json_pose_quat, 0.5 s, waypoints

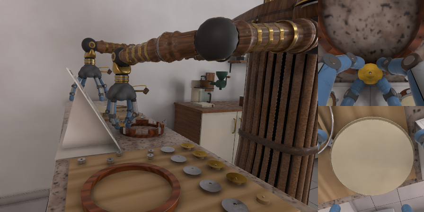R 800 -486 992, 0 0 -100, 89 45 0, 195, tips 0 -110 179, 109 0 179, 0 109 179, -109 0 179. L 694 -135 910, 0 0 -100, -70 71 0, 39, tips 0 28 179, 29 0 179, 0 -31 178, -30 0 179. Base. Camera 864 655 1121, -39 -91 -16, -92 39 3
{"right": {"position": [0.800, -0.486, 0.992], "rotation": [0.000, 0.526, 0.851, -0.001], "gripper": 0.195, "thumb": [0.000, -0.110, 0.179], "index": [0.109, 0.000, 0.179], "middle": [0.000, 0.109, 0.179], "ring": [-0.109, 0.000, 0.179]}, "left": {"position": [0.694, -0.135, 0.910], "rotation": [0.002, 0.380, -0.925, -0.001], "gripper": 0.039, "thumb": [0.000, 0.028, 0.179], "index": [0.029, 0.000, 0.179], "middle": [0.000, -0.031, 0.178], "ring": [-0.030, 0.000, 0.179]}, "base": [0.000, 0.000, 0.000]}

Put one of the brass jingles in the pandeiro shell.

{"left": {"position": [0.693, -0.135, 0.895], "rotation": [0.002, 0.380, -0.925, 0.000], "gripper": 0.024, "thumb": [0.000, 0.019, 0.175], "index": [0.017, 0.000, 0.173], "middle": [0.001, -0.020, 0.174], "ring": [-0.017, 0.001, 0.173]}}
